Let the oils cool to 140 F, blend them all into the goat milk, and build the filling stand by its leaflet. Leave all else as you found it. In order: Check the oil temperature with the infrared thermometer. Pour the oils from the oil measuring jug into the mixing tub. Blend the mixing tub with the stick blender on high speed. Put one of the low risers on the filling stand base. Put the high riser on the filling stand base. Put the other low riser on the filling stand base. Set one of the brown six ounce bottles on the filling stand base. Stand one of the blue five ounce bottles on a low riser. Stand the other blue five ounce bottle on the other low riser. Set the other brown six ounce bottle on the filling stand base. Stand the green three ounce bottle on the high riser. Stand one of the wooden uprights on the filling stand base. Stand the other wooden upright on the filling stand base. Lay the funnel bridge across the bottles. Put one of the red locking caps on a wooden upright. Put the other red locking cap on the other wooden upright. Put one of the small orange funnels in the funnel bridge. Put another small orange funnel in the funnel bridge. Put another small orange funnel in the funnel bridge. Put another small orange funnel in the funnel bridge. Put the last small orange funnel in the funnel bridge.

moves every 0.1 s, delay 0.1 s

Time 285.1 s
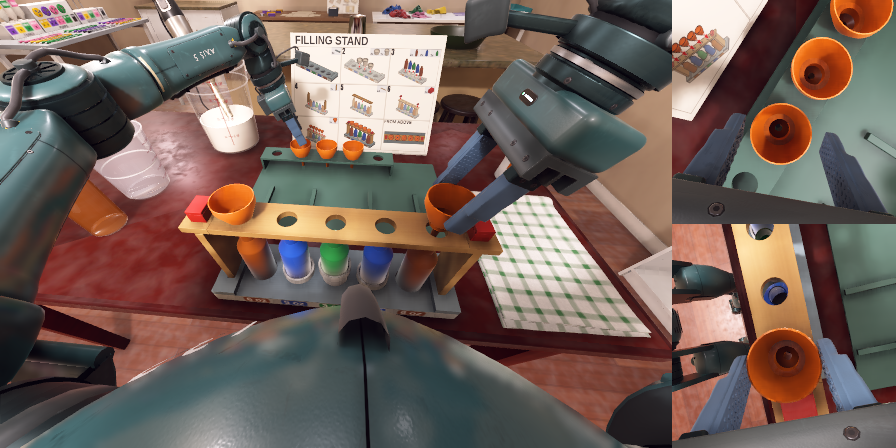C549 R533547298466594503508500600055e621508271 L479574388533594509526500403063e426528316 E505550

R500511500
R500507500
hold
hold
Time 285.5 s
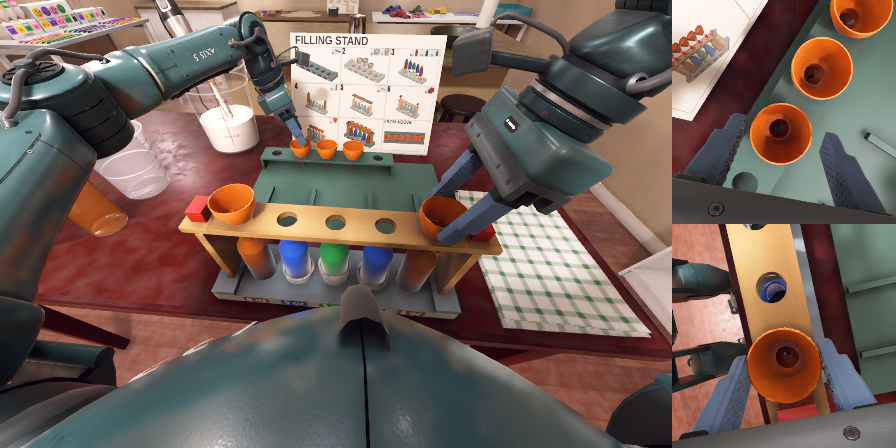C549 R533551298466594503508500600055e622510272 L479574388533594509526500403063e426528316 E505550

hold
L500504500
L500508500
L500513501
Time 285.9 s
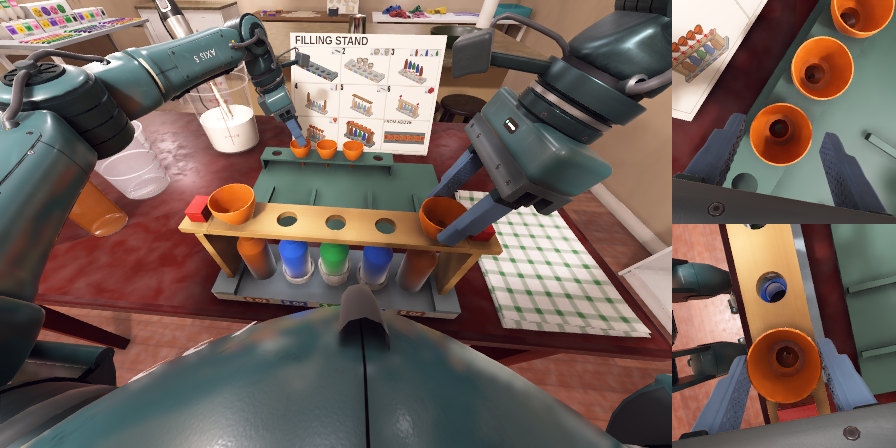C549 R533551298467594503508500600055e622510272 L479575388533594509526500403063e426529316 E505550

L500516501
L501515500
R500500500500500500508 L500510500500500500490
L500505500
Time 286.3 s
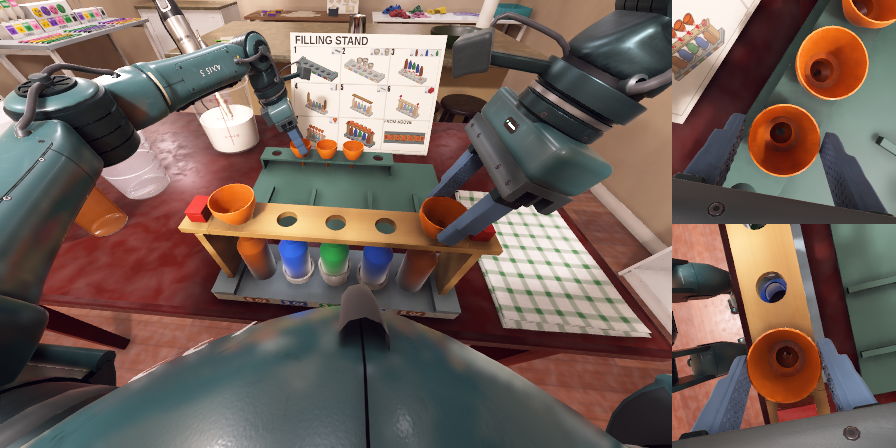C549 R533551298467594503508500600056e622510272 L479581388533594509526500403063e426531316 E505550

L500502500
hold
R500499500 L500500500
R500495500 L500495500500500500497
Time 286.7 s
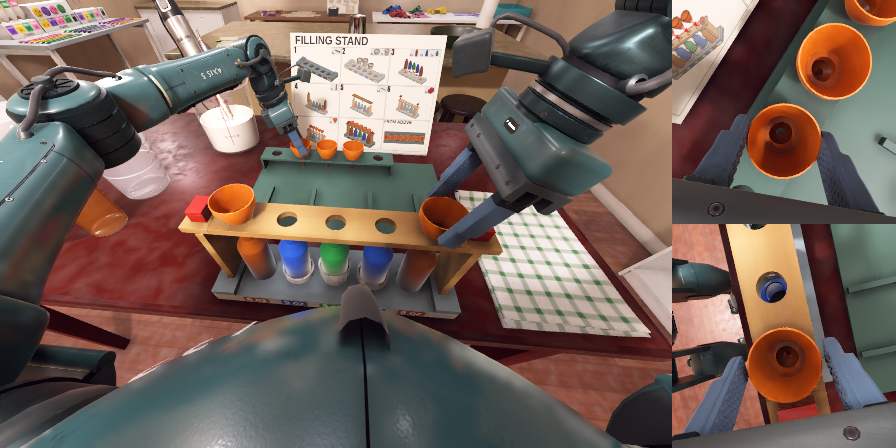C549 R533551298467594503508500600063e622510272 L479582388533594509526500403055e425532317 E505550

R500490501e499494498 L500489500
R499483503e497491499 L501480499
R498480508500502500500e495490501 L501473496
R496483517500504500500 L501468488500501500500
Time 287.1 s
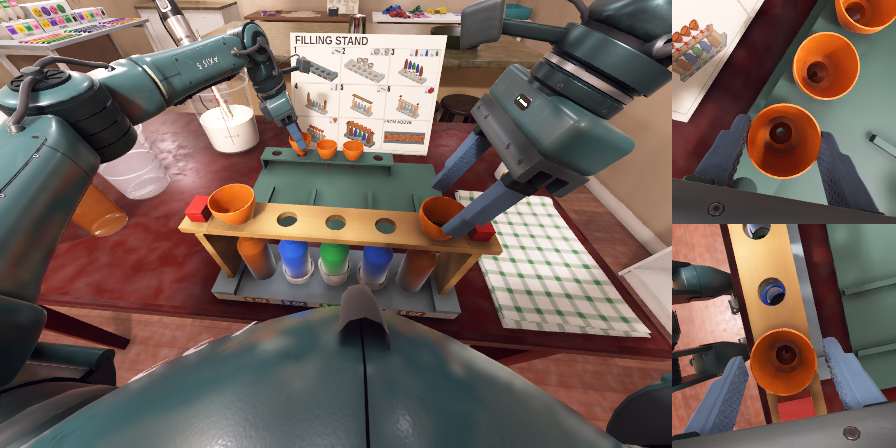C549 R533545299466594503509500600063e621508271 L479575388533594509526500403055e426530316 E505550

R493491528500506500500 L501468478499503500500
R490502540500509501500 L503472467499504499500e475483489
R488512548500511501500 L504477457500505499500
R487518551500511500500 L504480449500506500500
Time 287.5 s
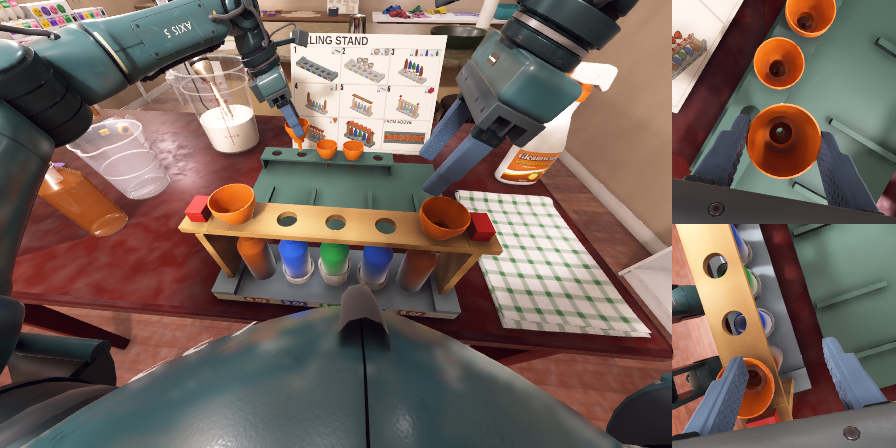C549 R530543313466594506520500598063e616505277 L480563376534594508522500402055e419523313 E505550

R487521553501512500500 L504480445499507500500
R487522554501512500500e476502524 L505481444499507500500
R487522554501512500500 L505482444499506500500
R487522554500513500500 L505481443499507500500
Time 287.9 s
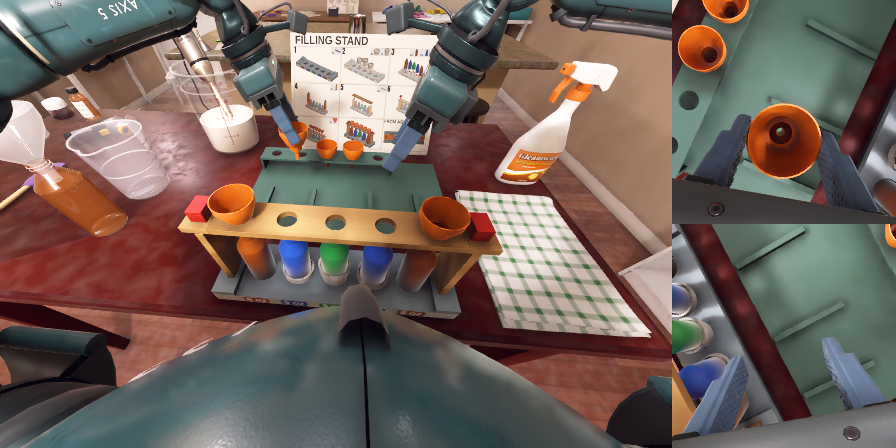C549 R524552336468594512536500593063e606506288 L482554353534594505513501401055e406518306 E505550

R487522554500513501500 L504481444499507500500e484489485
R487523555501512501500 L505481443499507499500
R487522554501512500500 L505482444499507499500
R487523554501512500500 L505483444499507500500
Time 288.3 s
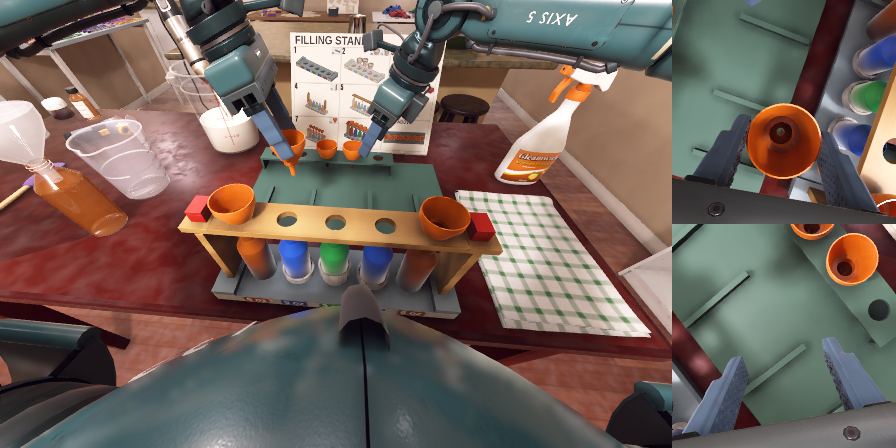C549 R518562359471594518553501585063e593511299 L484546328535594502503501400055e398514299 E505550

R488522553501512500500 L505484446499506500500
R490520548501511500500 L504488452499506500500e495490491
R491517540501510500500 L503493461499505500500e497491493
R493513529501507500500 L502497474499503500500
